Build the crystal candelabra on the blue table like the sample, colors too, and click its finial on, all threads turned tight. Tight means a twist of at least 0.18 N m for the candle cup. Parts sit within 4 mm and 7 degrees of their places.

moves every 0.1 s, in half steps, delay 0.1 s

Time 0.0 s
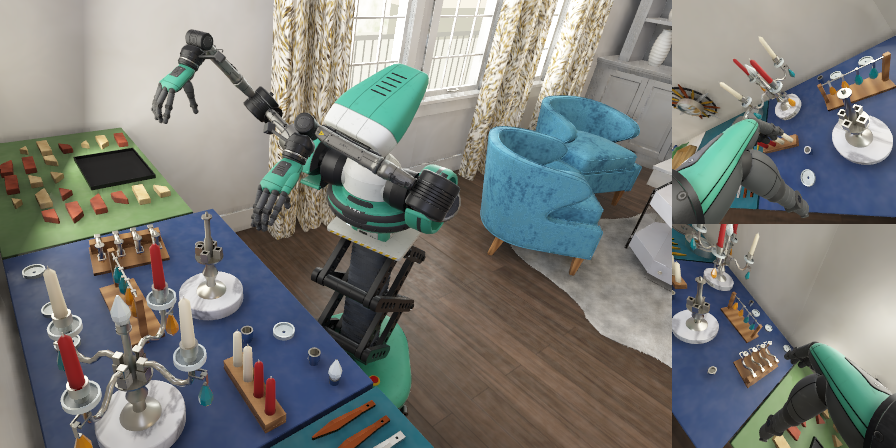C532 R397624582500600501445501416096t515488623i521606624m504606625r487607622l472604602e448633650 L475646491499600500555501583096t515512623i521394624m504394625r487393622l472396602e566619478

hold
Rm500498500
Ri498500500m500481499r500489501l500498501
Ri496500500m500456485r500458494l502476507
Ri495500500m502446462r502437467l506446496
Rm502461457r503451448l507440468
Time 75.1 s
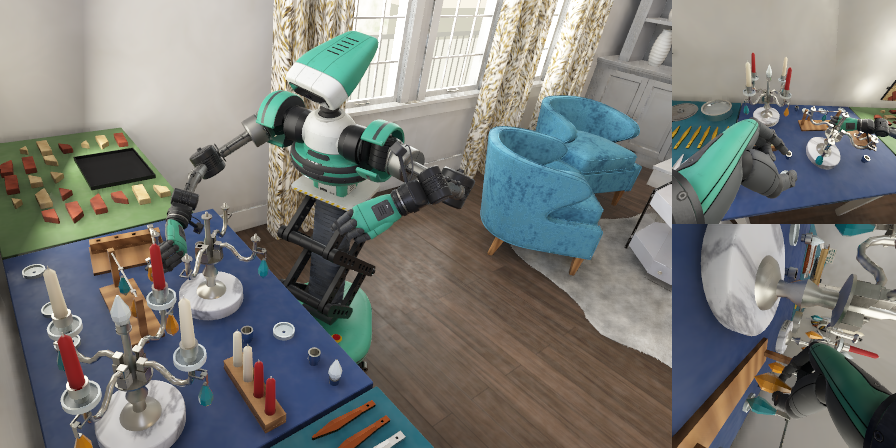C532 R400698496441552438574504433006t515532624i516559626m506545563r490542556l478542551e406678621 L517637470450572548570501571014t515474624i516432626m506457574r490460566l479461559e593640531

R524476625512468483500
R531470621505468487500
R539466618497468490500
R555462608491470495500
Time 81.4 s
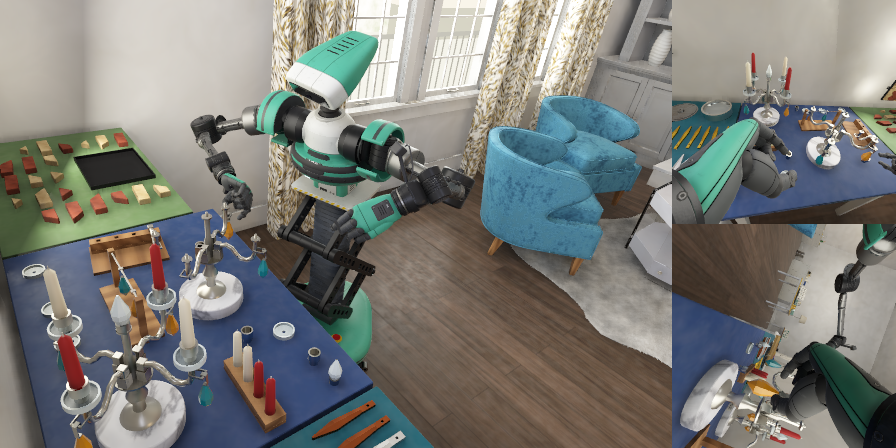C532 R442683544488535407599496486015t515526624i515568625m507543574r490540566l478539560e394668669 L517637470450572548570501571014t515474624i516432626m506457574r490460566l479461559e593640531

R485432505
R481418506503500497500
R475398506
R471386509503500497500e489460494
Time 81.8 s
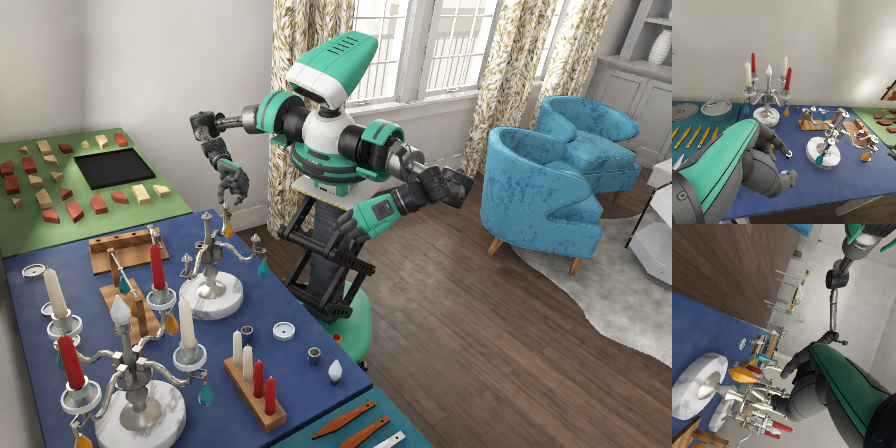C532 R439669545488537408599495486015t515526624i515568625m507543574r490540566l478539560e393664669 L517637470450572548570501571014t515474624i516432626m506457574r490460566l479461559e593640531

R471378511
R470376513503500499500
R470378513
R470378513
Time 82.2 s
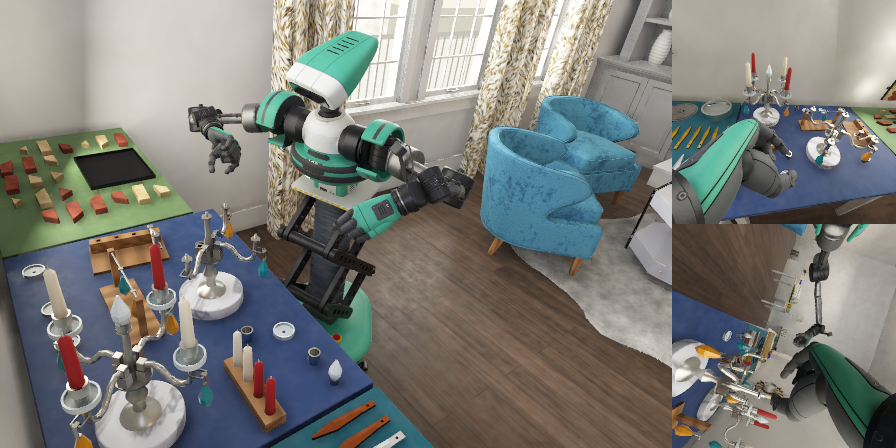C532 R432645547489538408599494485015t515526624i515568625m507543574r490540566l478539560e391657667 L517637470450572548570501571014t515474624i516432626m506457574r490460566l479461559e593640531

R470380513
R468380514e492466463
R467380516497502501500
R467380516495502502500
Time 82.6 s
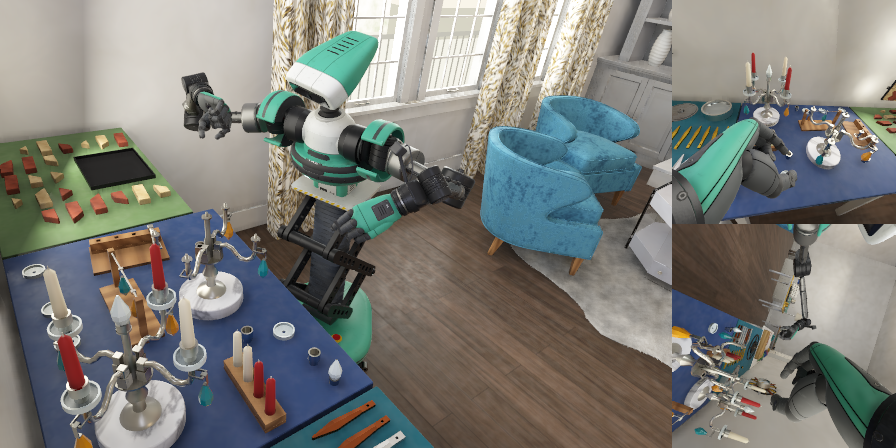C532 R426621549489538408599494485015t515526624i515568625m507543574r490540566l478539560e389652660 L517637470450572548570501571014t515474624i516432626m506457574r490460566l479461559e593640531

R468386514
R468396514497500503500
R471416511497500503500e501462466
R478438509e502466482
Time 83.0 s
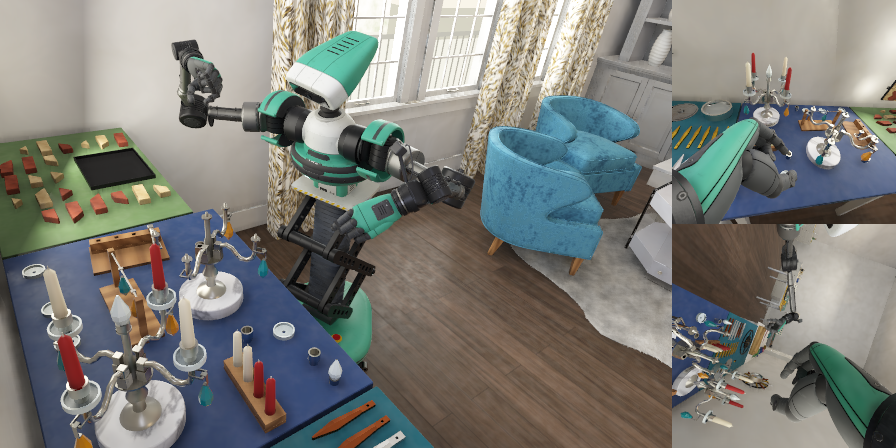C532 R419599552488536408599495485015t515526624i515568625m507543574r490540566l478539560e388644651 L517637470450572548570501571014t515474624i516432626m506457574r490460566l479461559e593640531

R488466504e501482490
R495486502
hold
hold
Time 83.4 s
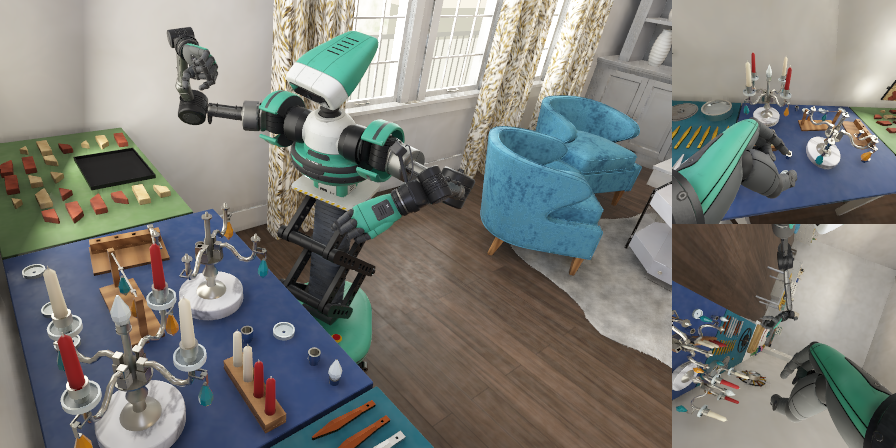C532 R417593553488535407599496485015t515526624i515568625m507543574r490540566l478539560e389640648 L517637470450572548570501571014t515474624i516432626m506457574r490460566l479461559e593640531

hold
B502501500
B507507500
B514515499
B522525499
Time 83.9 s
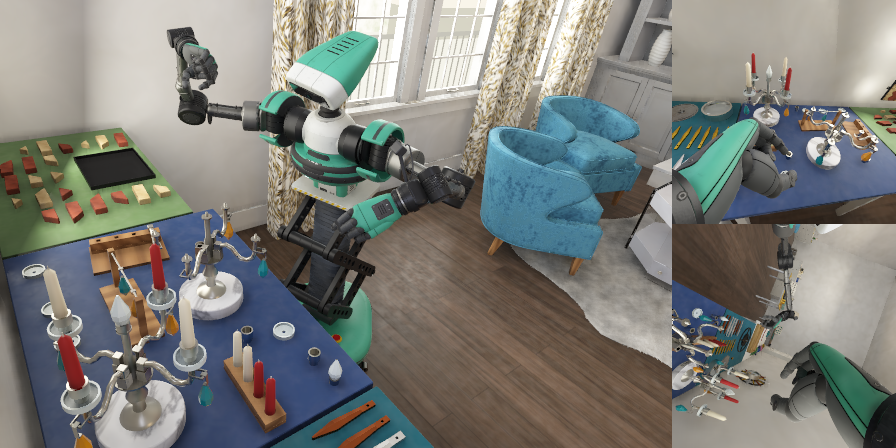C532 R417593553487535407599496485015t515526624i515568625m507543574r490540566l478539560e389640647 L517636470450572548570501571014t515474624i516432626m506457574r490460566l479461559e593640530

B528532499
B534538499
B537542499
B540544499
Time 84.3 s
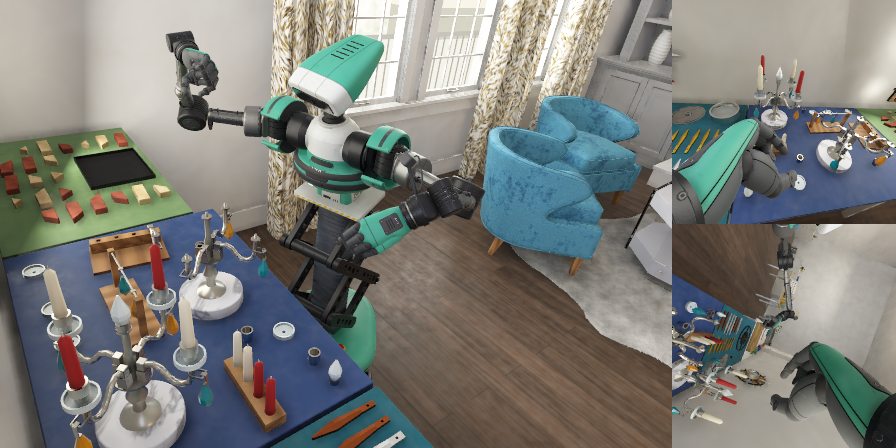C532 R421593537487535407599496485015t515526624i515568625m507543574r490540566l478539560e393640632 L520637454450572548570501571014t515474624i516432626m506457574r490460566l479461559e597640515

B539544499
B538542498
B535540499
B532535499
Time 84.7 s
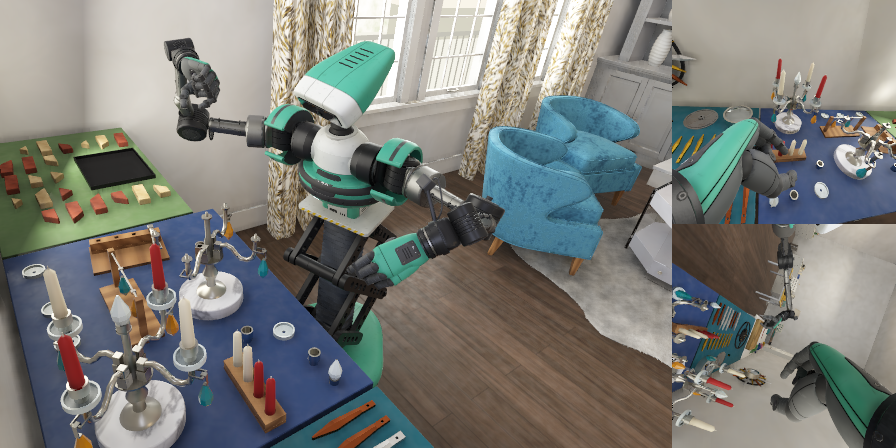C532 R426593514487535407599496484015t515526624i515568625m507543574r490540566l478539560e399640610 L526637431450572549570501571014t515474624i516432626m506457574r490460566l479461559e602640492

B526528499
B518520499
B510512500
hold
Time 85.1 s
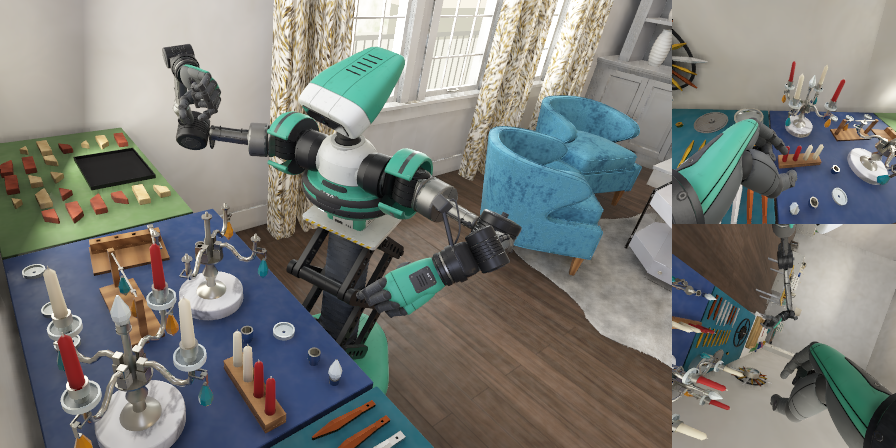C532 R430594498486536408599496484015t515526624i515568625m507543574r490540566l478539560e403640594 L529637414450571549571501571014t515474624i516432626m506457574r490460566l479461559e606640476

hold
hold
hold
hold
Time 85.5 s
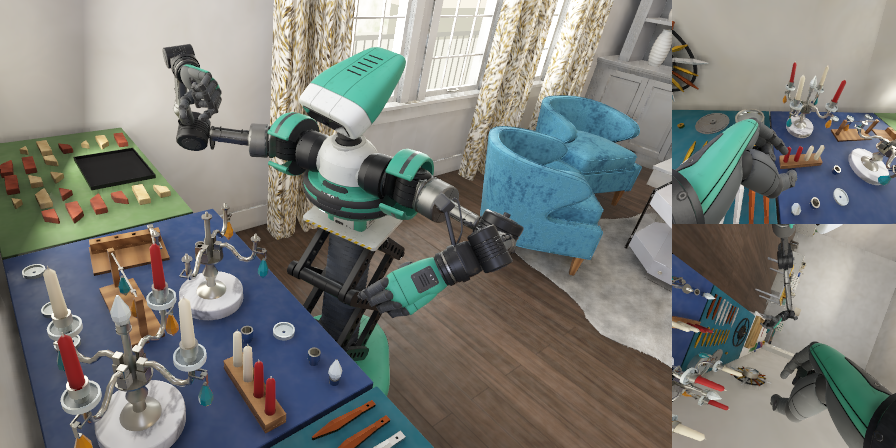C532 R430593498487535407599496484015t515526624i515568625m507543574r490540566l478539560e403640593 L529636415450572549571501571014t515474624i516432626m506457574r490460566l479461559e606640475

hold
hold
hold
R499500502
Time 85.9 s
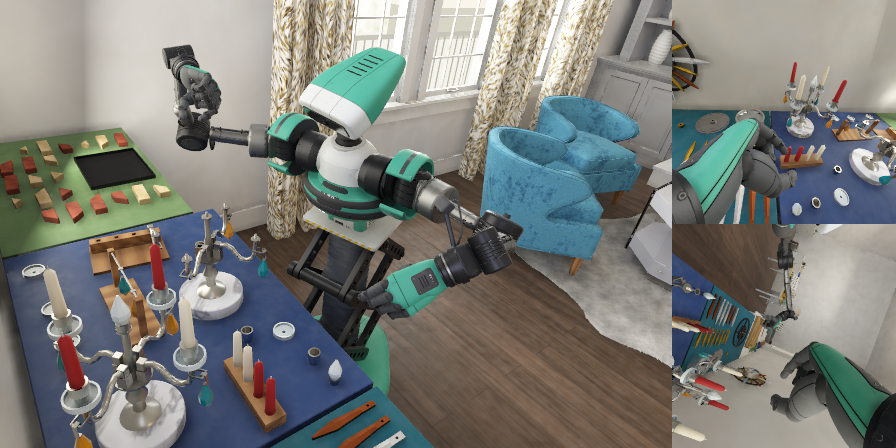C532 R430593497487535407599496484015t515526624i515568625m507543574r490540566l478539560e403640593 L530637414450572549571501571014t515474624i516432626m506457574r490460566l479461559e606640475

R499508497e498516487 L498508499e497514497
R498522495e498540470 L499524497e493538491
R498540495503500499500e496562456 L497542497503500499500e489560488
R496550494e496570458 L498552495e492568487
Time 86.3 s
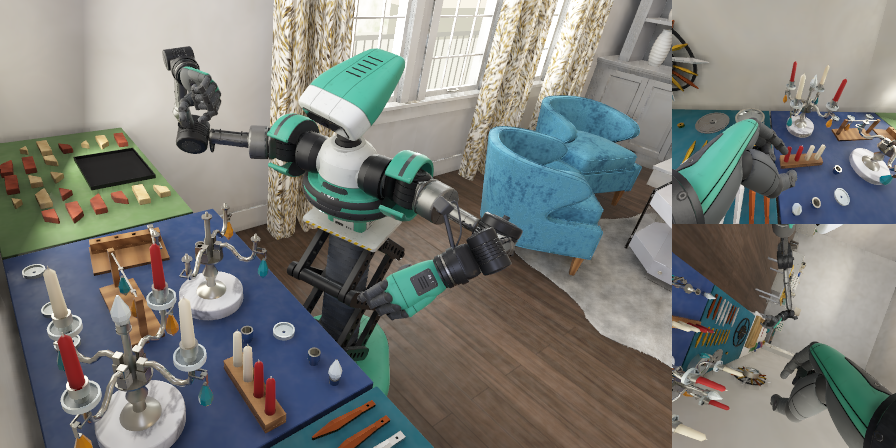C532 R430595497487535407599496484015t515526624i515568625m507543574r490540566l478539560e403644591 L529639414450572549571501571014t515474624i516432626m506457574r490460566l479461559e606643474

R498558495e494574464 L497556497e494572487
R499550497e493566466 L498548499e496568488
R500546500500500500500e492562468 L499544502e496566488
R500544500e492558469 L501544503e496566488
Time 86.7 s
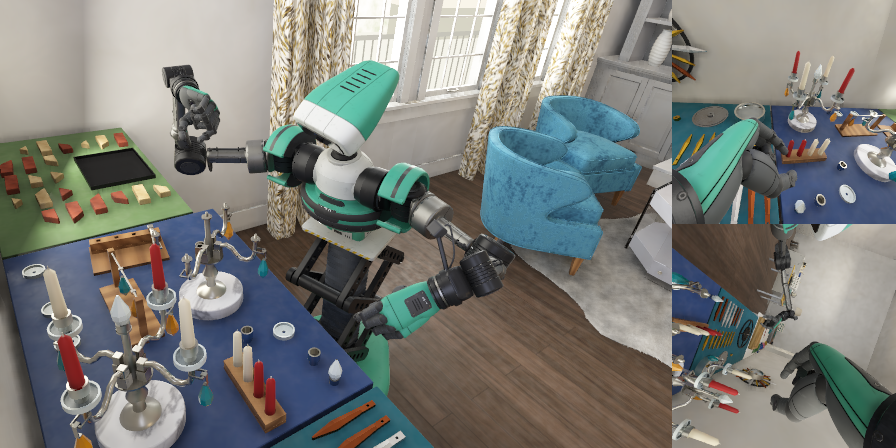C532 R429606496487536408599495484015t515526624i515568625m507543574r490540566l478539560e402658583 L529650413450571549570500571014t515474624i516432626m506457574r490460566l479461559e605657472

R500546500e492558469 L500546500501500498500e494564487
R500542500e492556469 L501544498e494562487
R502542501e492554469 L500542500e494562487
R501540503e492552469 L499540502e494564487
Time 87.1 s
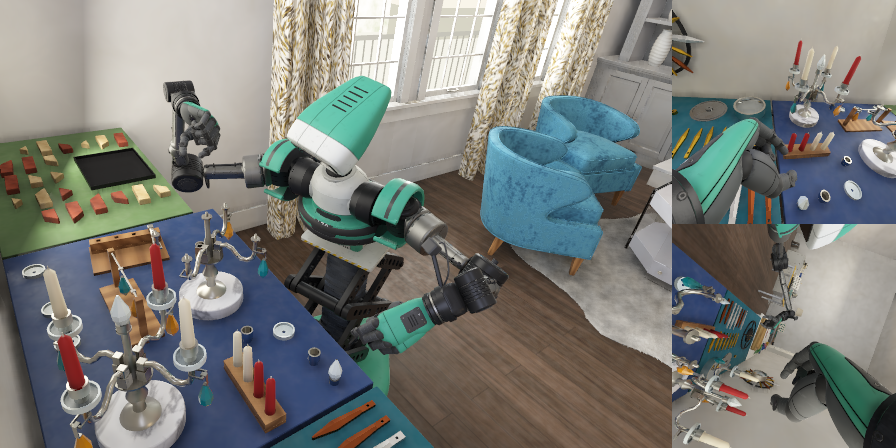C532 R429616496487536408599495484015t515526624i515568625m507543574r490540566l478539560e400670577 L529659413451572550570499571014t515474624i516432626m506457574r490460566l479461559e604670469

R501540503e492552469 L499538502e494564487
R501540503e490550469 L501538503e494564487
R503540503e490552467 L501538503499500502500e493570485
R504534506e492546463 L501534503e487572483
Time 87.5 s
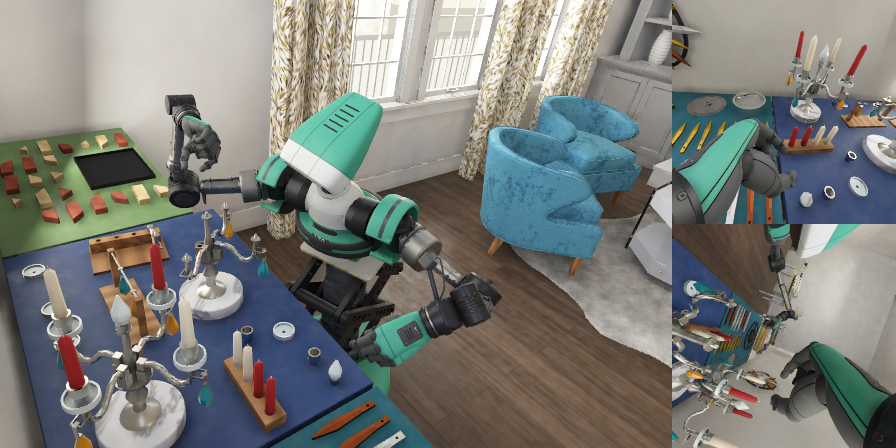C532 R429624496487536408599495484015t515526624i515568625m507543574r490540566l478539560e398681571 L529668413451572549570499571014t515474624i516432626m506457574r490460566l479461559e603682467

R504522506e492534461 L503522503e480566478
R504504508497500501500e497518471 L504504506497502501500e481544483
R504498506e500506483 Le489520490
hold
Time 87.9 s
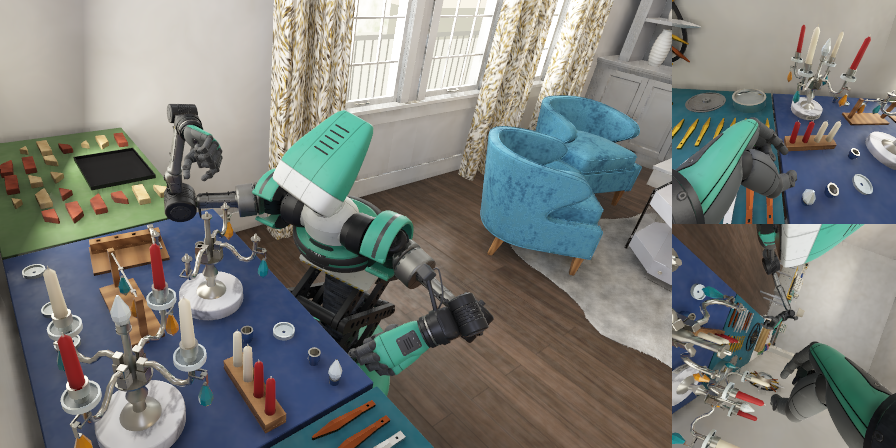C532 R430629497487536408599495484015t515526624i515568625m507543574r490540566l478539560e397688564 L529673414450572549570500571014t515474624i516432626m506457574r490460566l479461559e600695463

L501502503
hold
hold
R489516488505510498500t500495500i500504500
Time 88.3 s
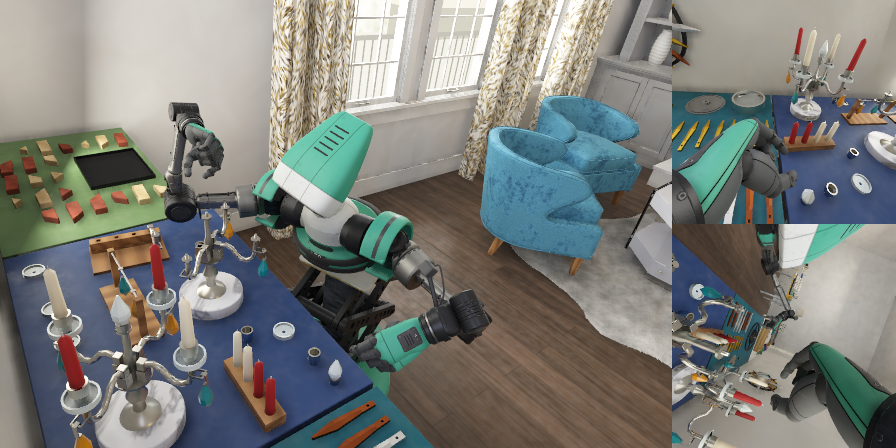C532 R430628498486535407599496484015t515526624i515568625m507543574r490540566l478539560e397688564 L530672414450572549571502571014t515474624i516432626m506457574r490460566l479461559e599695463

R476530477513520494500t500490500i500510500
R459546460519532488500t500485500i500515500
R444556448522540485500t500483500i500517500 L500500500
R438562440526544481500
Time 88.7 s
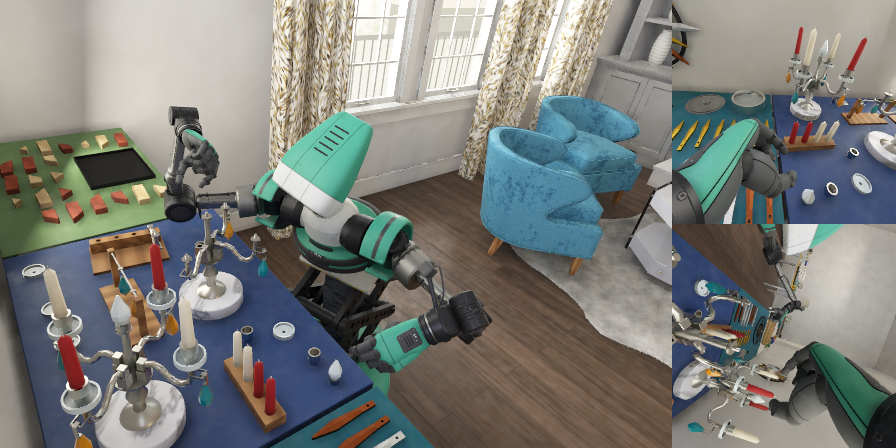C532 R426634494477542412596493472029t515516624i515578625m507544574r490540566l478539560e396688565 L530672414450572549571501571014t515474624i516432626m506457574r490460566l479461559e599695463

R435560439526544480500
R434558441525544477500
R433558443524544474500
R433560444524544474500
